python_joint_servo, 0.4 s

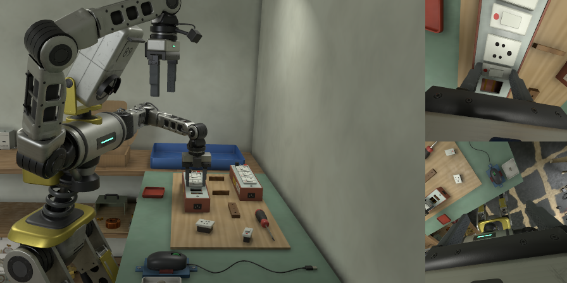R joints 162 21 -118 78 -27 109 -129, 321 -113 1291, 0 0 -100, 0 -100 0, 110. L joints 92 100 -99 127 -95 84 -44, 281 405 879, 1 1 -100, 95 33 1, 53. Torso joints 366. Base. Camera 660 -1087 1390, -20 95 -22, 97 22 5
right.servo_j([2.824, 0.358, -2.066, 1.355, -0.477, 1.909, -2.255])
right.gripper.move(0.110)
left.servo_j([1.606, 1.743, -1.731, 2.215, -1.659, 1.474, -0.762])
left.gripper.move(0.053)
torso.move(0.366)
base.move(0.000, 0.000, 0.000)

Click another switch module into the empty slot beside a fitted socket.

right.servo_j([2.825, 0.356, -2.065, 1.348, -0.476, 1.915, -2.257])
left.servo_j([1.607, 1.748, -1.712, 2.225, -1.639, 1.490, -0.760])
left.gripper.move(0.043)
torso.move(0.364)
